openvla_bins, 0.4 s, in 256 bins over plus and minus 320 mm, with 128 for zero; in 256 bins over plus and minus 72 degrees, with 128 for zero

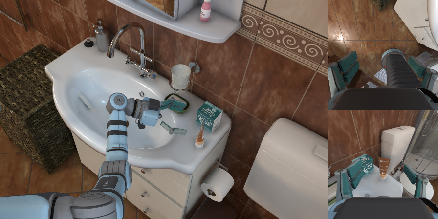R 64 33 1154, 94 21 27, 2 74 -67, 102. L -626 6 1145, -2 63 78, 99 -7 9, 120. Camera 1069, 2 -63 -78

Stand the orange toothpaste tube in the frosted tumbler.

148 135 135 128 125 141 178 128 128 128 128 128 128 255
